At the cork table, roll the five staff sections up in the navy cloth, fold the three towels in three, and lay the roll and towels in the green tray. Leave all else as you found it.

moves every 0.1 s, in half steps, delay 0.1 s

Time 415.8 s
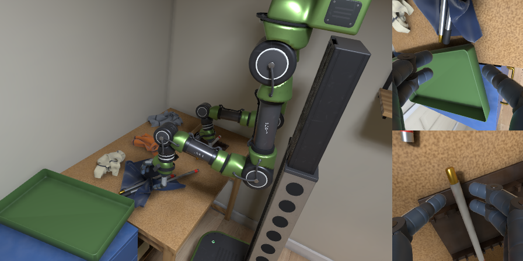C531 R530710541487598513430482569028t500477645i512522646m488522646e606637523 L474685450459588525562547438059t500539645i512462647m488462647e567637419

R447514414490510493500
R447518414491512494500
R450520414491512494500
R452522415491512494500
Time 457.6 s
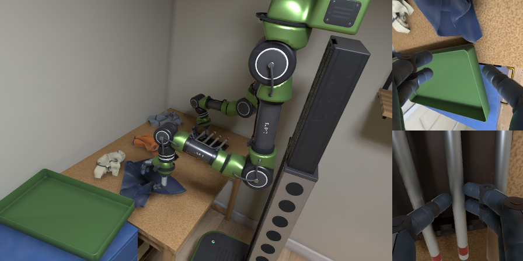C531 R532721593488599507416486552015t500484645i512516647m488516647e582635541 L474685451459588525562547438059t500539645i512462647m488462647e567637419

Ri500505499
Ri500503500m500503500
Ri500501500
hold
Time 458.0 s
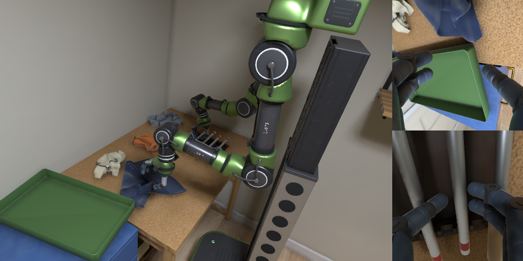C531 R532721593488599507416486552024t500479645i512521647m488521647e582635541 L474685451459588525562547438059t500539645i512462647m488462647e567637419

hold
hold
hold
hold
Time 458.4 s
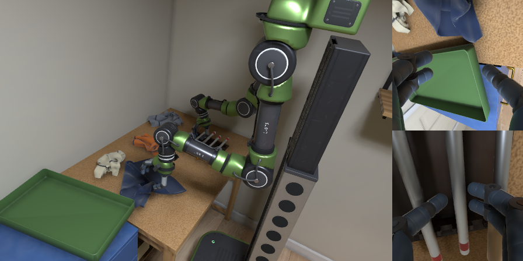C531 R532721593488599507416486552024t500479645i512520647m488521647e582635541 L474685451459588525562547438059t500539645i512462647m488462647e567637419

L501498499503498500500t500504500i500496500m500496500
R501496499 L500496500503494500500t500513500i500487500m500487500
R501492499 L499494501507488499500t500520500i500480500m500480500
R501486499 L496492504510482499500t500524500i500478500m500475500
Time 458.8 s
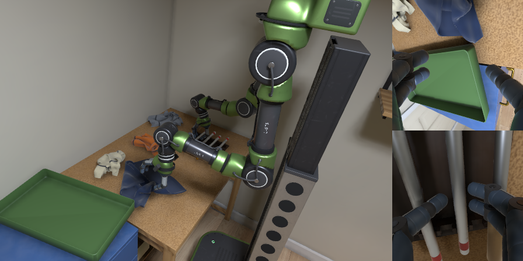C531 R532721593488599507416486552024t500479645i512520647m488521647e582635541 L474684451458587525564548440075t500547646i512455647m488455647e567637420

R501482499 L494490506516476499500t500519500i500482500m500483500
R501482499 L493488507518472498500t500513499i500486499m500487499
R501482499 L493486507520470500500
R501482499 L493486507520468500500t500503500
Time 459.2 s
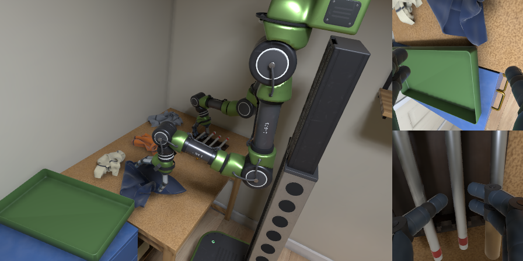C531 R532718593488599507416486552024t500479645i512520647m488521647e583635540 L472683452455585527573552456122t500570645i512431647m488431647e566637420

R500482497501500501500 L492486509521468498500m500498500
R500482497503500503500 L493486510521468498500
R500484497504500504500 L493484510521470496500
R501484496504500504500 L493484510520470494500
